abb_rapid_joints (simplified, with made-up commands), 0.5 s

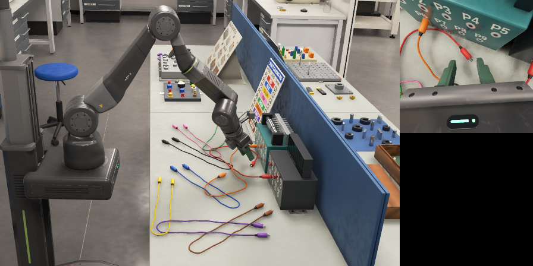R joints -7 48 84 34 21 -52, 660 68 916, 46 27 -85, 50 -87 0, 40. Torso joints 507. Base. Camera 421 -1662 1786, 3 91 -41, 100 -2 3
MoveAbsJ [-7.3,47.9,84.3,34.3,21.4,-52.0], v10, fine, tool0;
g_MoveTo 39.5;
Set_torso [507.0];
Set_base [0.0,0.0,0.0];

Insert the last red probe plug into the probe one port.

MoveAbsJ [-7.6,50.3,82.7,35.0,20.7,-52.6], v20, fine, tool0;
